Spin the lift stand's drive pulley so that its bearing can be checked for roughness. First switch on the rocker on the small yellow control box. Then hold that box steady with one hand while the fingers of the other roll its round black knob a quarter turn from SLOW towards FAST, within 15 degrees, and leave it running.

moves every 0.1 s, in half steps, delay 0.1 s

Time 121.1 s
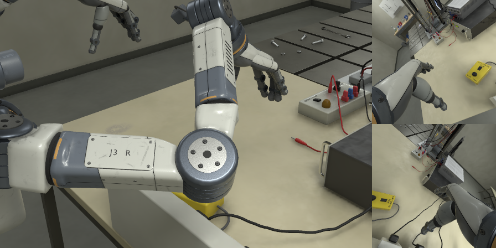C529 R526605465501600500578499562096t515488623i521606624m504606625r487607622l472604602e504592391 L457596526501600499422500438096t515512623i521394624m504394625r487393622l472396602e381576535

hold
Lm500502500
Li498500500m500519499r500511501l500502501
Li496500500m500544485r500542494l502524507
Li495500500m501555462r502563467l506554496
Lm502541456r503551448l507561468
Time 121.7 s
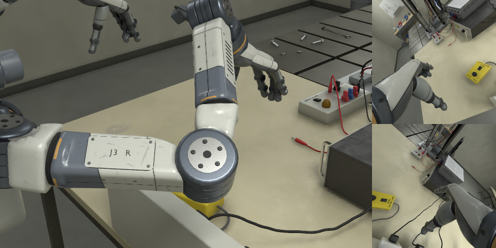C529 R526605465501600500578499562096t515488623i521606624m504606625r487607622l472604602e504592391 L457596526501600499422500438081t515512623i517394624m504439609r488437614l474423609e381576535

Li498500500m502518469l504538454
Lm501504487l502511463
Lm500501494l500500484
Lt500499500i500501500m500500495r500500495l501500494
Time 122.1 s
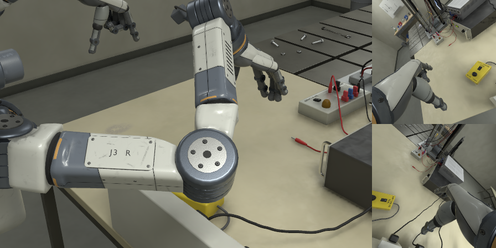C529 R526605465501600500578499562096t515488623i521606624m504606625r487607622l472604602e504592391 L457596526501600499422500438072t515512623i516395624m506456578r490460571l479461562e381576535

R499512504500498502500 L509514497500504500500t500488501i500511501l500500498
R500530512502496502500 L520536491498510500500t500486501i500512501
R500550520501492504500 L535558484496516501500t500485501i500515501
R500564524501490506500 L546574480494520501500t500487500i500514500
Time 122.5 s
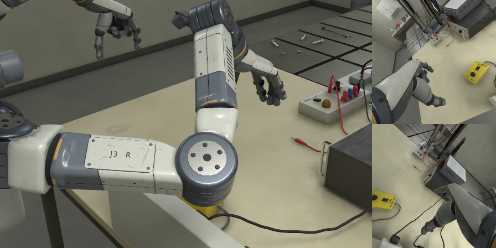C529 R526611467499600501576500565096t515488623i521606624m504606625r487607622l472604602e503595391 L462602524500600498418499443051t515498624i516408625m506456574r490460566l479461560e382580536

R499570528503490509500 L551582476494522501500t500487500i500513500
R497574528503490509500 L551586474494524501500t500487500i500512500
R497574528503488507500 L553584473494524501500t500494500i500505500
R497572528503488507500 L554584471494524501500t501483498i501517498m500500498r500500498l500499498
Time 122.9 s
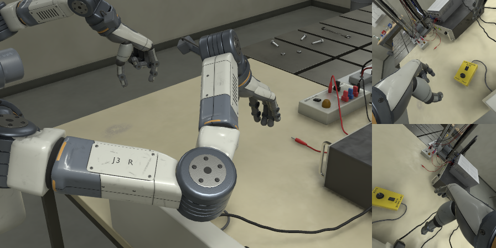C529 R525626473493600502570504571096t515488623i521606624m504606625r487607622l472604602e502602392 L473620518498600493409496458029t515484624i516423625m506456574r490460566l479461560e389588535

R495574530503488509500 L554584469494524499500t500498500i500503500m500501500r500499500l501500500e536532492
R495574530503490509500 L555582467494522499500i500502500m500500501
R493574527503490507500 L555580467494522501500t499504501i499494501r500500501l500500501
R495572528503488507500 L555580465494524501500
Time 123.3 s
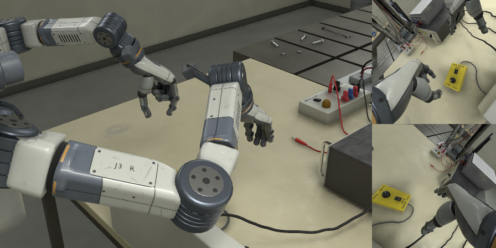C529 R524642480487599502564507577096t515488623i521606624m504606625r487607622l472604602e501609395 L484638511496599489404493475024t515481624i516428625m506456574r490460566l479461560e399596533

R493572527503488507500 L553578463494524499500
R493574527503490507500 L556578461494524499500
R492568525503490507500 L553572463494522499500
R492562523501490506500 L549566464496520499500
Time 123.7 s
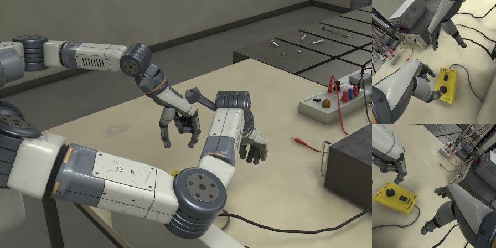C529 R522658486481598502556509582096t515488623i521606624m504606625r487607622l472604602e498615399 L496655503493599486401492492025t515481625i515426626m506456575r490460566l478461560e410604526

R494554521501492506500 L540556468496516499500
R495544517501494504500 L533544475496514499500
R496528510502496502500 L521528483498508500500
hold
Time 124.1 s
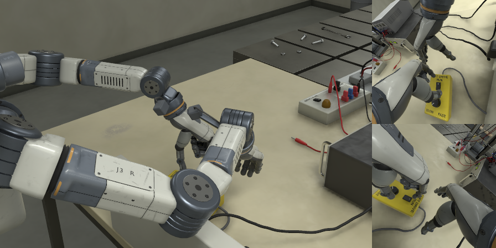C529 R521667489477597502551510585096t515488623i521606624m504606625r487607622l472604602e497618404 L503665497491598484400491503025t515481625i515426626m506456575r490460566l478461560e417609520

L502502498
hold
R500500500
L493510507
L481526515
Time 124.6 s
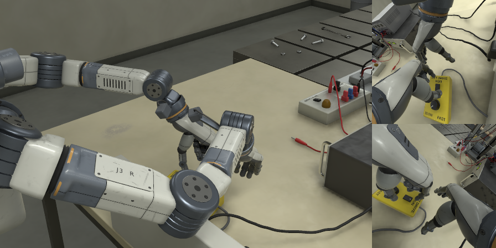C529 R521668489477597502552510585096t515488623i521606624m504606625r487607622l472604602e496618404 L503665497491598484400492502025t515481625i515426626m506456575r490460566l478461560e417610520

L481542515
L486552510500502500500
R498504502 L493546507e497514495
R493508507 L498532502
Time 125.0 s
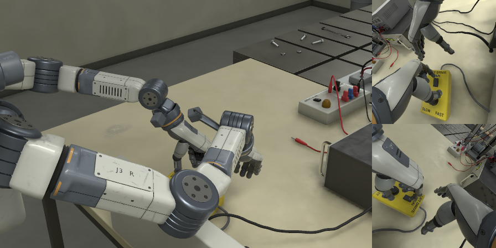C529 R521668489478597502552510585096t515488623i521606624m504606625r487607622l472604602e496618404 L500675500491598484400491503025t515481625i515426626m506456575r490460566l478461560e414614520

R486516512 L500516500
R481524515
R477530516 L495494503500494498500
R475532516 L492474509503486494500
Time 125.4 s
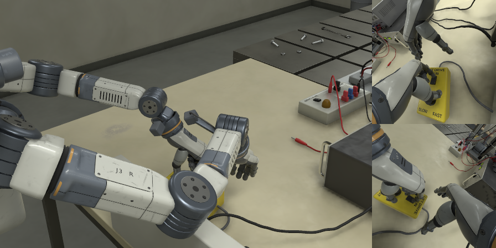C529 R518672492477597502552510585096t515488623i521606624m504606625r487607622l472604602e495620406 L500677500492598485400492503025t515481625i515425625m506456575r490460566l478461560e414615520

R475532516 L487462516506480491500
R477532516 L478466523506476489500
R481534513 L473484528506474487500
R484532511e484520511 L473506528506474487500
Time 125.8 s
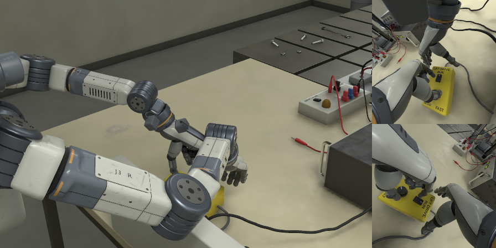C529 R513679495477597502551510585096t515488623i521606624m504606625r487607622l472604602e493624409 L496671504501599488401500487025t515481625i515425626m506456575r490460566l478461560e405613525

R486528508 L478524521506478489500
R489524506 L485536514503486492500
R495516505 L493532507503492496500
hold
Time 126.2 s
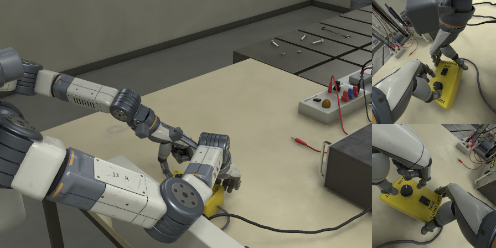C529 R510685497477597502552510585096t515488623i521606624m504606625r487607622l472604602e490626411 L492676508510599492404507474025t515481625i515425626m506456575r490460566l478461560e400618525

hold
R500500498 L500500500500500500500
hold
hold
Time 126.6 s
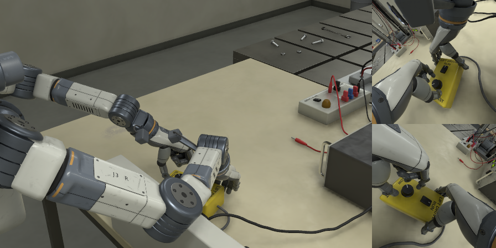C529 R510685497478597502552510585096t515488623i521606624m504606625r487607622l472604602e490626411 L492677509510599493404508473025t515481625i515425626m506456575r490460566l478461560e400618525

hold
hold
hold
hold
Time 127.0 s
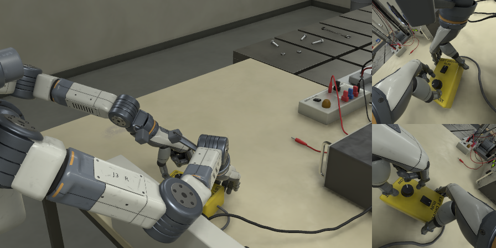C529 R510685497478597502552510585096t515488623i521606624m504606625r487607622l472604602e490626411 L492677509510599493404508473025t515481625i515425626m506456575r490460566l478461560e400618525

hold
Ri500499500
hold
hold
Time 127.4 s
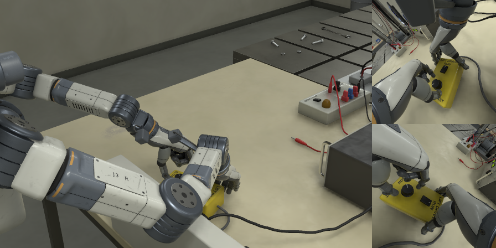C529 R510685497478597502552510585096t515488623i521605624m504606625r487607622l472604602e490626411 L492677509510599493404508473025t515481625i515425626m506456575r490460566l478461560e400618525

hold
Ri500501500
hold
hold
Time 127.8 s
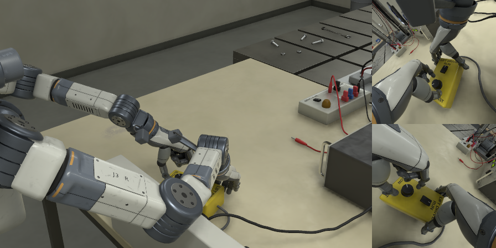C529 R510685497478597502552510585096t515488623i521606624m504606625r487607622l472604602e490626411 L492677509510599493404508473025t515481625i515425626m506456575r490460566l478461560e400618525

hold
hold
hold
Ri500499500
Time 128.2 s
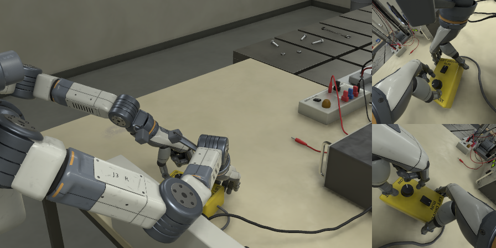C529 R510685497478597502552510585096t515488623i521607624m504606625r487607622l472604602e490626411 L492677509510599493404508473025t515481625i515425626m506456575r490460566l478461560e400618525

Rt500501500i500498501m500499500r500499500l500499500 Lt500497500i500501500
Rt500511501i500487501m500488500r500488500l500491505 Lt500493500i500505500
Rt500513501i500486501l500492504
Rt500508501i500498501m500488500r500489500 Lt500494500i500505500
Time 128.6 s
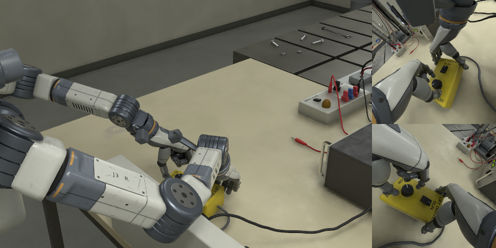C529 R510685497478597502552510585091t515494624i521599625m504600625r488600622l472600605e490626411 L492677509510599493404508473019t515476625i515428626m506456575r490460566l478461560e400618525

Ri500501501m500503500r500498500 Lt500495500i499505500
Rt500509502i500497501m500502500 Lt500495500i499505500
Rt500514502i500490501m500501500 Lt500500499i500506500
Ri500492501m500498500 Lt500498499i500503499
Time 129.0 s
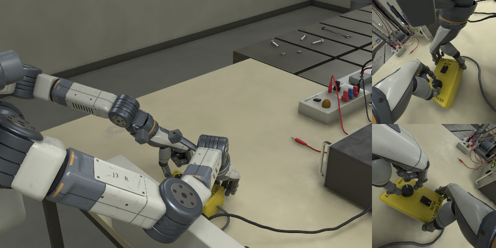C529 R510685497478597502552510585090t515495624i521599626m504600625r487597622l473593608e490626411 L492677509510599493404508473013t515473625i515432626m506456575r490460566l478461560e400618525

Lt501493498i501506498m500500499r500500499l500500499
Rt500512502 Lt501488497i501510497m500500497r500500497l501500497
Lt501486497i502512497
L502500500500508500500m500500497r500500497
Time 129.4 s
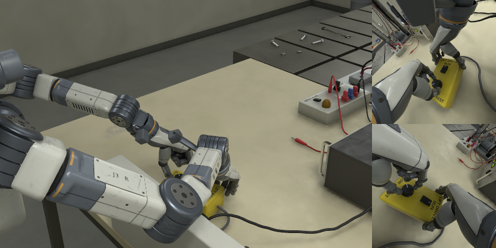C529 R510685497478597502552510585088t515496624i521599625m504600625r487597621l473593608e490626411 L492677509510599493404508473012t515472624i515434625m506456573r490460565l479461558e400618525

L502500500502518500500m500500497r500500497l501500498
L500500500504528501500t501488497m500500497r500500497l500500498
L500500498504534501500m500500497r500500497l500500498
L500500498504538501500m500500497r500500497l500500498e510470510
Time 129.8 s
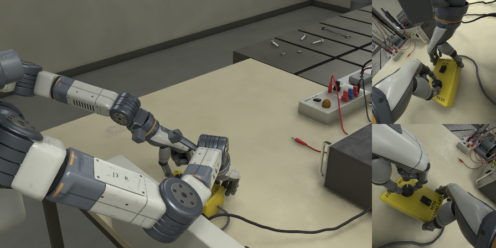C529 R510685497477597502552510585089t515496624i521599625m504600625r487597621l473593608e490626411 L492677509509599493401508488011t515472624i515434625m506456569r491460561l479461555e400615527

L500500498506538499500
L500500498506538499500t501489498i501509498m500500497r500499497l500499498
L500500498504540499500t501493499i501506499m500500497
L500500498504540499500t500494499i500504499m500500498r499498499l500499499
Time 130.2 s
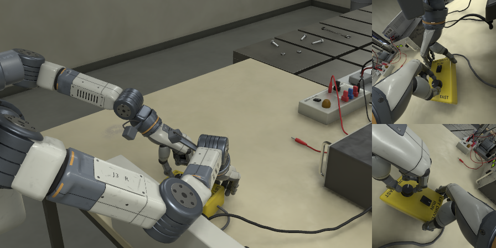C529 R510685497478597502552510585089t515496624i521599625m504600625r487597621l473594608e490626411 L492677509507600495402508516012t515472625i515434625m506456566r491460558l479460553e403611528

L500500498507540497500t501493498i501505498m500500501l500499500
L500500498507540497500t500494498i500505499r499499501l500500501
L500500498505540497500t501493498
L500500498505538497500t500491498i500506499
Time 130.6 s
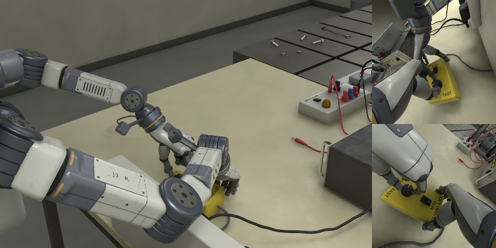C529 R510685497478597502552510585089t515496624i521599625m504600625r487597621l472594607e490626411 L492677509508600498411508544012t515472624i515434625m507456566r490458558l478459553e405612526

L500500498505538497500t500490498i501507498m500500499r500499499l500500499
L500500498505540495500t500489498i501508498m500499498l500499499
L500500498505540495500t500488497i501509498r500499498l500499498
L500500498505540495500t500486496m500499498
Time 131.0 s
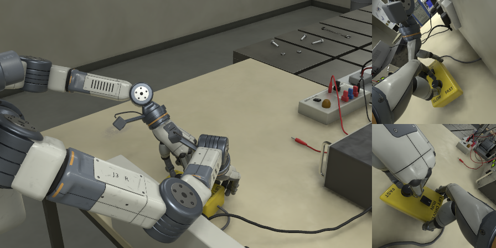C529 R510685497478597502552510585089t515496624i521599625m504600625r487597621l472594607e490626411 L492677508510599499427509568012t516473625i515435625m507455564r490458557l478459552e408615523

L500500498505540495500
L500500500505538493500i502509497
L500500500505538493500t500487497
L500500500503538494500
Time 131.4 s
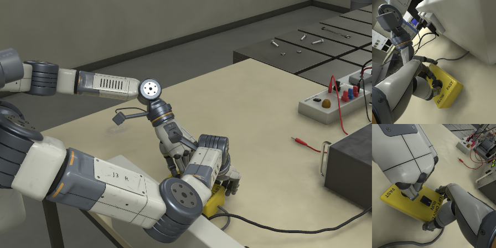C529 R510685497478597502552510585089t515496624i521599625m504600625r487597621l472594607e490626411 L492677509515599499449508586012t516472624i515435625m507455563r490457556l478458551e414615519

L500500498503536494500
L500498498503530494500
L500498498503526494500
L500500498501520496500
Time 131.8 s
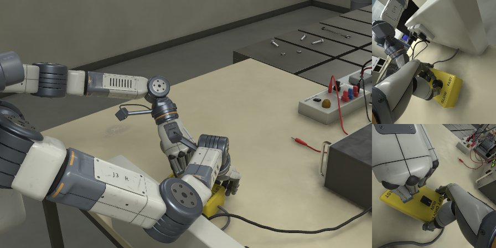C529 R510685497478597502552510585089t514496624i521599625m504600625r487597621l472594607e490626411 L492677508518598497472508596012t516472625i516436625m507455563r490457556l478458551e420614515

hold
hold
Rt502511502i499493502r502497501
L502498498
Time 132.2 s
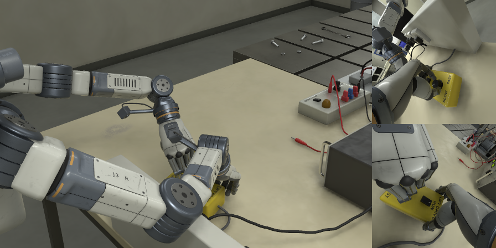C529 R510685497478597502552510585089t514496624i521599625m504600625r487597621l472595607e490626411 L492677508519598496478509597012t516472625i516436625m507455563r490457556l478458551e422614514

hold
Ri499493501r501499500
hold
hold
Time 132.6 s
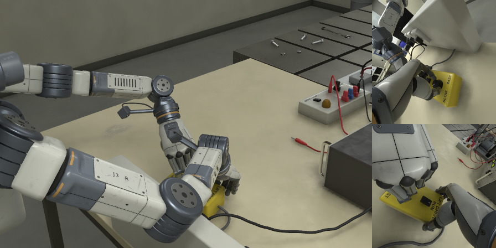C529 R510685497478597502552510585089t514495624i520599626m504599625r488598622l472595607e490626411 L492677508519598496478509597012t516472625i516436625m507455563r490457556l478458551e422614514

hold
Rt503512501
hold
hold
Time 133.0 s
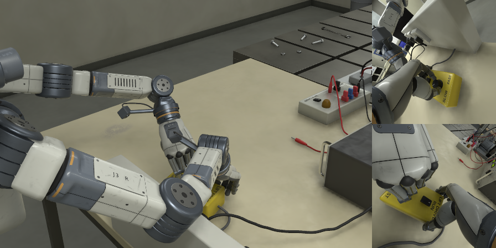C529 R510685497478597502551510585089t514496624i520599625m504599625r488598622l472595607e490626411 L492677508519598496478508597012t516472625i516436625m507455563r490457556l478458551e422614514

hold
hold
hold
Rt504510502r500498500
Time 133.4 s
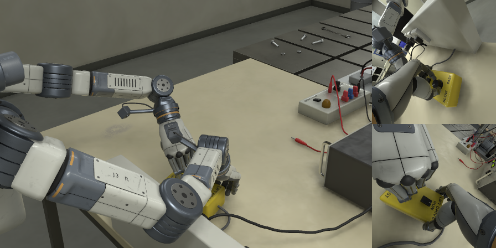C529 R510685497478597502551510585088t514496624i520599625m504599625r488598622l472595607e490626411 L492677508519598496478508597012t516472625i516436625m507455563r490457556l478458551e422614514

hold
Rt502507501i500496501m500499500 Lt500491498i500506499
Rt500502500i500499500r501500500l500501500 Lt500498500i500501500
Rt500499500i500502500m500502500r500502500 Lt500502500i500499500
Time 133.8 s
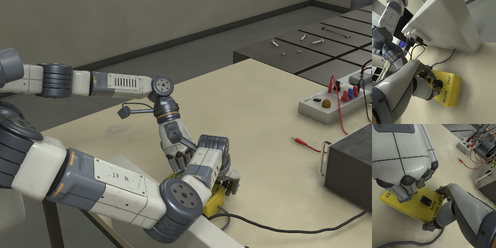C529 R510685497478597502551510585089t515496624i520599625m504600625r487598622l472595607e490626411 L492677508519598496478509597013t516473625i516435625m507455563r490457556l478458551e422614514

Rt500497500m500504500r500504500l500503499 Lt500503500i500496500
Rt500493499i500503500m500507500r500506500l500507497 L500500500t499507500i500493500m500500501r500500501l500500501
Rt501492499i501505499m500505500r500506500l500509495 Lt499509499i500491500m500501505r500501502l501502503
Rt501495499i501505499r500505500 Lt499507499m500500506r500502506l501503504
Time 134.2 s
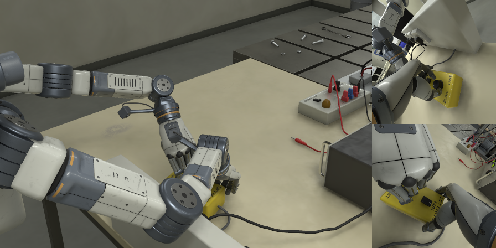C529 R510685497477597502551510585096t514490623i520604625m504605625r487603622l472599605e490626411 L492677508520598496478509597021t516478625i516430625m507455563r490457557l478458552e422614514

Rt501499500 Lt499503499i499497500m500500506r500501504l500501503
Ri500501500l500501500 Lt500499500i499499500m500500506l501502503
Ri500499500 Lm500501505r500500502l501500504
R502496498 L500496502
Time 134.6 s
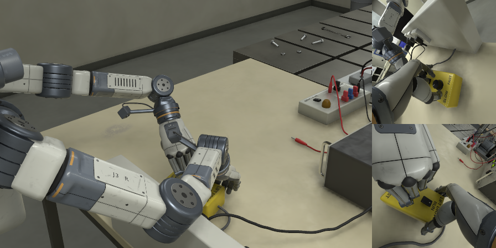C529 R510685497478597502551510585096t515487623i521608623m504606625r487607622l472605602e490626411 L492677508519598496478508597027t515483624i515425625m507456572r490459561l478461556e422614514

R507482495 L498480502r500500502l500499503
R510460490 L495456503r500500502e479478529
R512432480 L484428507502500500500r500500502
R509412469 L473408514
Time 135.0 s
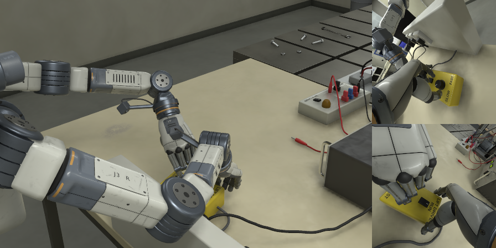C529 R512679496478597502552510585096t515488623i521602625m504606625r487607622l472603603e493624407 L491670509519598496478508597026t515482624i515425625m507456574r490459564l478461560e417610520

R502406464 L464402518r500501501
R496412463 L460410519r500501501
R493428468 L462428518
R492450476 L471450515
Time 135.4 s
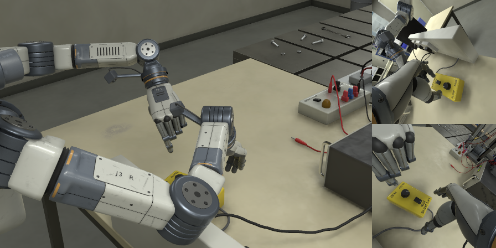C529 R512660488478598503552509585096t515488623i521602625m504606625r487607622l472603603e498617399 L484650513520598497478507597026t515482624i515425625m507456574r490460566l478461560e407603528

R494474489 L486474510
R499492496
hold
L500500498
